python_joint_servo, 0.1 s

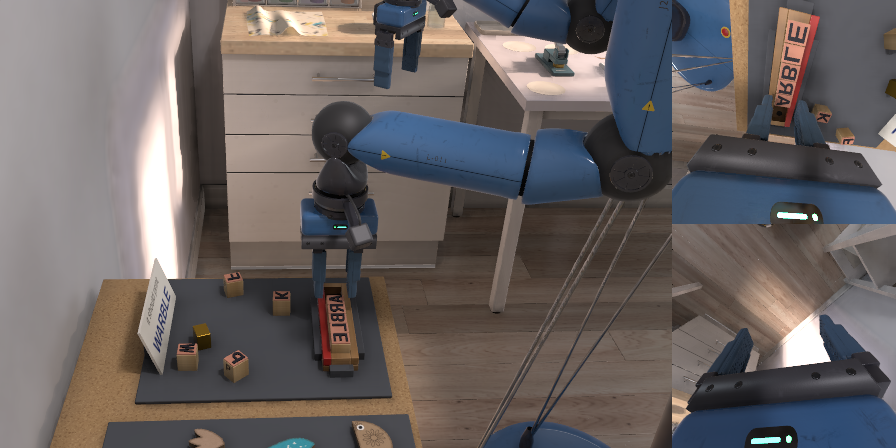R joints -9 16 97 0 -113 9, 514 -143 201, 0 0 -100, 0 100 0, 94. L joints 15 -9 101 0 -92 -69, 369 292 60, 0 0 -100, 81 58 0, 33. Torso joints 817. Base. Camera -34 998 651, 43 -74 -52, -85 -52 4
right.servo_j([-0.165, 0.272, 1.695, 0.000, -1.968, 0.165])
right.gripper.move(0.094)
left.servo_j([0.259, -0.159, 1.758, 0.002, -1.597, -1.205])
left.gripper.move(0.033)
torso.move(0.817)
base.move(0.000, 0.000, 0.000)

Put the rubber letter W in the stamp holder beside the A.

right.servo_j([-0.166, 0.274, 1.693, 0.000, -1.967, 0.166])
left.servo_j([0.307, -0.119, 1.738, 0.002, -1.618, -1.253])
